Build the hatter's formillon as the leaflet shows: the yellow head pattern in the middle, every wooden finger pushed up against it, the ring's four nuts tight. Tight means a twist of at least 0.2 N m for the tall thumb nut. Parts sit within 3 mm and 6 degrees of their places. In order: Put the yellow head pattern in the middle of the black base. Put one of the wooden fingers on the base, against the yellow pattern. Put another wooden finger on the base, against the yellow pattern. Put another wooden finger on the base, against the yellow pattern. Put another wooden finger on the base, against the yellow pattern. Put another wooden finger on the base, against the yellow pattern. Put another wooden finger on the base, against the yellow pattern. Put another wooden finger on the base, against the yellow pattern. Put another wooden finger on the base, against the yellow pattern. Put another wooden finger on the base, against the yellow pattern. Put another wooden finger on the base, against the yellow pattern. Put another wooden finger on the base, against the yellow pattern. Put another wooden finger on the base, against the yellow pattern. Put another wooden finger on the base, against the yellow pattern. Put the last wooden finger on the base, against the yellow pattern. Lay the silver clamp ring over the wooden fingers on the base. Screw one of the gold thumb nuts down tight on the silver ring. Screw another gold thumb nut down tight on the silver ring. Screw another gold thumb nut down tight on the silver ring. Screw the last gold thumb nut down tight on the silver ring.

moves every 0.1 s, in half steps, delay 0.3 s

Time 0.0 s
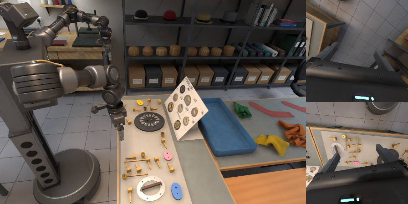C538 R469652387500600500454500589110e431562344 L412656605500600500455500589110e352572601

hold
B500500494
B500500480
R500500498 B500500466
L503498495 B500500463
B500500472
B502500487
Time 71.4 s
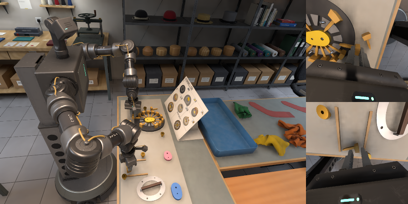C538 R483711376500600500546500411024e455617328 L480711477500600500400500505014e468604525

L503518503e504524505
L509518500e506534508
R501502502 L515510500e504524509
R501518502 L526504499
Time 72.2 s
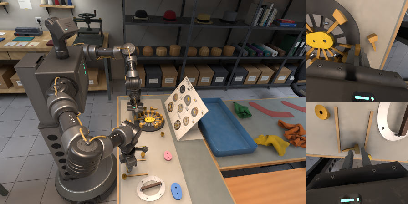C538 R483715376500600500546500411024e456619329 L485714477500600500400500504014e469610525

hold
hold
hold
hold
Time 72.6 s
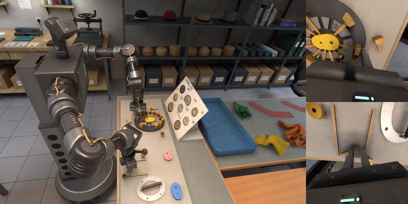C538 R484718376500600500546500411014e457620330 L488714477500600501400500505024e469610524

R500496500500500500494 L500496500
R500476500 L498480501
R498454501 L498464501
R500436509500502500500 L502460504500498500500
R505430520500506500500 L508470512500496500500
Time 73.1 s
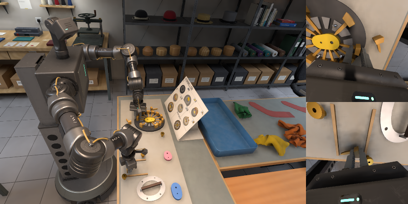C538 R484714376500600500546500411014e456620329 L488711477500600500400500504024e469609525

R513450549498514501500 L527482534500488500500
R523478580498522501500e573472559 L545496561500482500500
R529494603501530502500e588470578 L565502585498474501500
R533498615501532502500e592480590 L573502598498470501500
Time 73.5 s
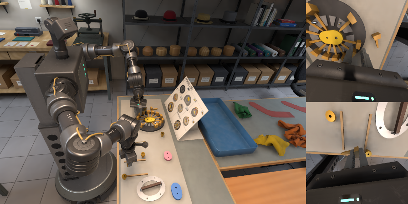C538 R485703380501600500541500409014e458615331 L490706480500600501400500500024e469604528

R529500616500534500500e587488599 L574500600500468500500
R529500616500534500500e578492603 L567502590502470499500
R530498614502534499500e566494606 L553506568502478499500
R531498616502534499500 L533512544499486498500
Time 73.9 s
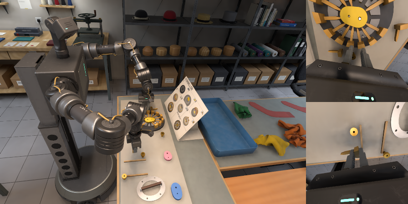C538 R491702404500600499519499402014e477610350 L505706499499600500402499479024e469606540

R531500616500534500500 L515522519499492498500
R528498615500534500500e542488615 L505524506
R526500605501530497500e529480608 L500516500
R523500589501526497500e519488590
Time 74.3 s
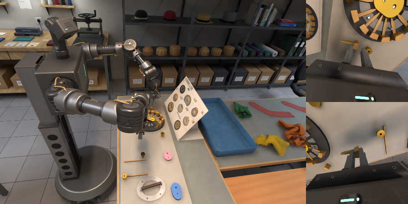C538 R498702429499600500494499400014e490609374 L513709510500600500405500467024e469610544

R517510561502518499500
R508522532500510500500
R502538510
R501542502
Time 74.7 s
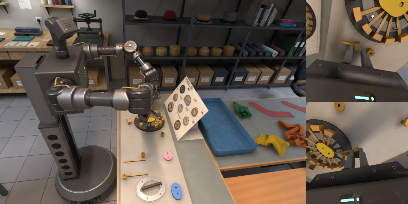C538 R503703448500600500475500403014e495608393 L513711510500600500406500467024e469611543

R502526499 L500500500
hold
R497500499
hold
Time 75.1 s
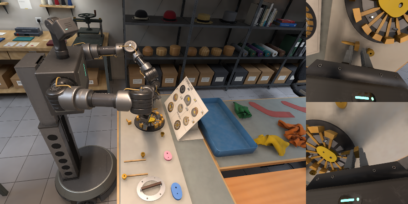C538 R503711449500600499473499404014e496613396 L513711510500600500405500467024e469611543

R500502500
R500510500
R500520500
R501518506
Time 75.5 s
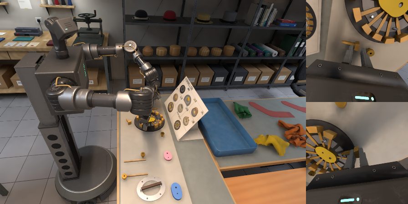C538 R503711449500600499473499404014e496613396 L513711510500600500405500467024e469611543

R504510514
R506504523
R508500532
R506500528
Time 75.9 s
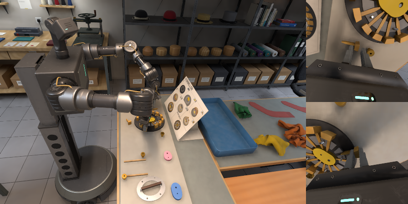C538 R503714450500600499473499404014e497616398 L513711510500600500405500467024e469611543

R504500518502500499510
R502500510
hold
hold
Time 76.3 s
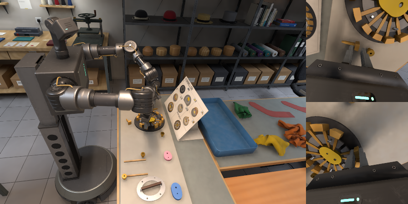C538 R505714456500600500473500404016e497617403 L513711510500600500405500467024e469611543

R500496500
R500480500
R499462498
R496460500500498500500
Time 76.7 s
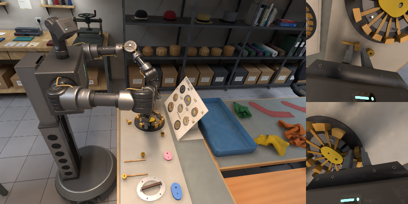C538 R505714456500600500473500404024e497617403 L513711510500600500405500467024e469611543

R490468502498492501500
R470484511498476501500e499476512
R448494521500460500500
R423500529500440500500
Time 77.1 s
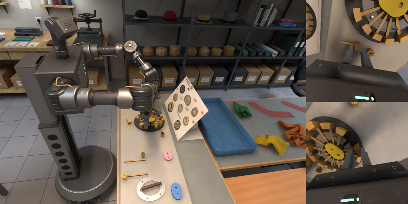C538 R504707456500600500476500403024e497611402 L513711510500600500405500467024e469611543

R404500535500426500500
R402500536500424500500
R412500534500430500500
R436506525499450503500
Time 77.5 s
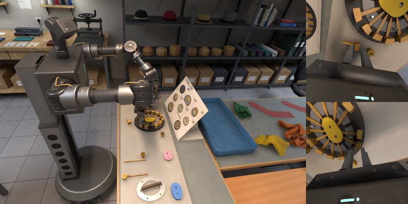C538 R489706462501600500517500401024e497609409 L513711510500600500405500467024e469611543

R460514514499470503500
R483522506500486500500
R494526501
R500518500
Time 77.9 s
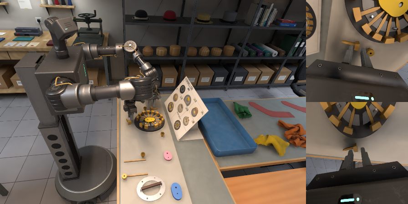C538 R474707467500600500553499415024e496610419 L513711510500600500405500467024e469611543

R500506500
hold
hold
R500518500
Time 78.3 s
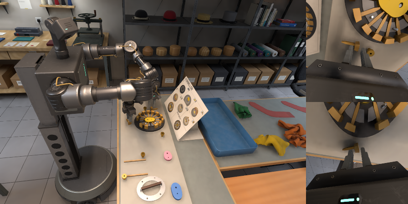C538 R474711467501600500555499416024e496613420 L513711510500600500405500467024e469611543

R498534501e502520505
R498534501
R500522500500500500485
hold
R500502500
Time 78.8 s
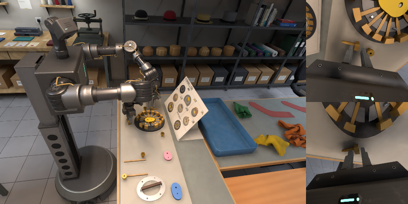C538 R474716468501600500555499416024e496616421 L513711510500600500405500467024e470611543

hold
R500496500
R500478500500500500494
R502454499
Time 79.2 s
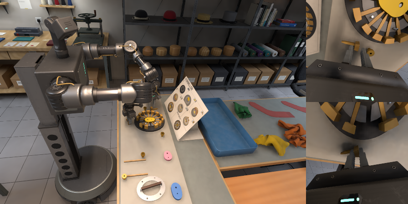C538 R474718468500600500555500417014e496618421 L513711510500600500405500467024e470611543

R505434496500502500500
R514430492500506500500
R536450483500510500500
R560478473498516501500
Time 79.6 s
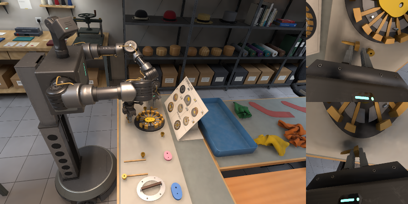C538 R474709467501600500554500416014e496611419 L513711510500600500405500467024e470611543

R586494461500524500500
R600500454500528500500
R604500453500530500500e497498446
R604500453500530500500e496496453
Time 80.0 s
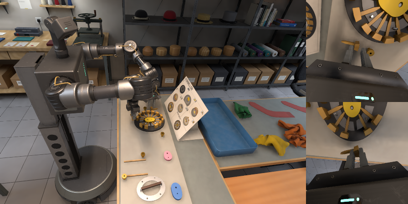C538 R486702462500600500544500410014e496605409 L513711510500600500405500467024e470611543

R592498460501526497500
R573502467499520498500
R547512478499514498500
R524524489
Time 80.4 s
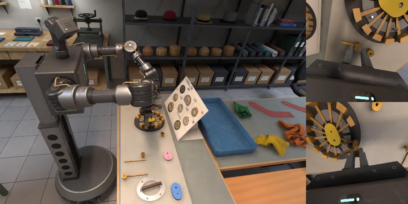C538 R508702452500600500524500403014e496606399 L513711510500600500405500467024e469611543

R509536496
R502542499500500500500
R498528501
R498510501
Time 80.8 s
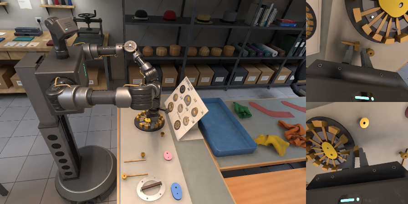C538 R515708449500600500518500402014e496609398 L513711510500600500405500467024e469611543

hold
hold
hold
R501508502500502500500
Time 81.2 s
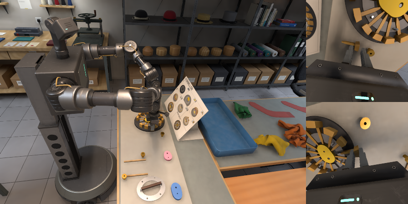C538 R515711449500600500518500402014e497612398 L513711510500600500405500467024e469611543

R501518502
R499518507
R497510512 L500502500
R495504527 L498518501
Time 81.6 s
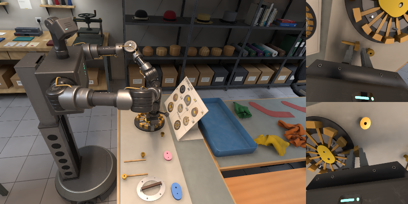C538 R515713449500600500517500401014e497614399 L513711510500600500405500467024e469611543

R492500536 L498532501
R493500534 L501532502
R496500520500500500510 L501522502500500500485
R497500508
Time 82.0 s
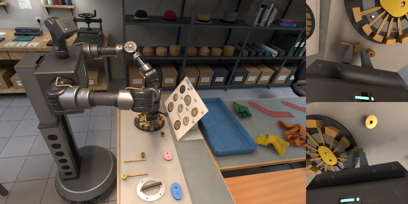C538 R514714455500600500517500401014e497615403 L513715510500600500405500467024e470614543

L499502498
hold
hold
hold
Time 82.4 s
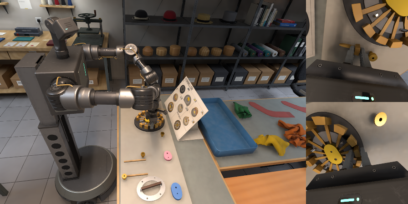C538 R513714457500600500517500401024e497615406 L513718510500600500405500467014e470616542

R500496500 L500496500500500500494
R500480500 L500478500
R502464499 L500454500
R500460496 L496434495
R499468487 L488430488
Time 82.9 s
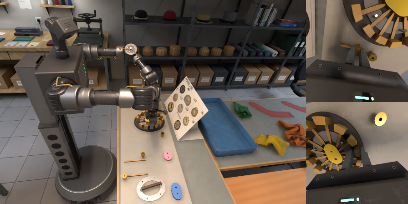C538 R513713457500600500517500401024e497614405 L513716510500600500405500467014e470615543

R500482461500498500500 L477450469
R500496432500496500500e493486442 L465478448501498502500
R501502405500496500500 L453494425501496502500
R503500386500496500500 L441498410500496500500
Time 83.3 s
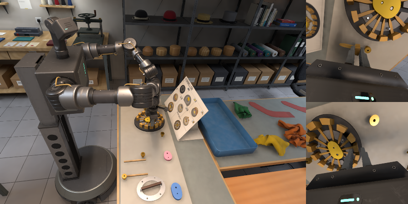C538 R513706453500600500518500402024e496610401 L511703507500600500405500467014e469605543

R502500378500494500500 L434500403500496500500
R500498379500494500500 L434500403500496500500
R500498379500496500500e462492403 L434500403500496500500
R501500381500496500500 L438500407500496500500
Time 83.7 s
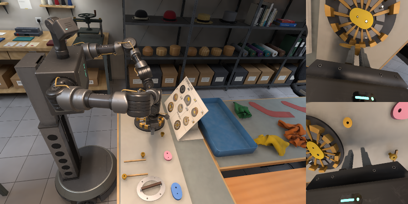C538 R514706430501600500521500402024e493608381 L499702489500600500406500465014e469605535

R501500383500494500500 L446500421
R501500381498494501500 L458502438498496501500
R502500383498494501500e447514418 L474512461
R502500385500494500500e446518426 L485524482
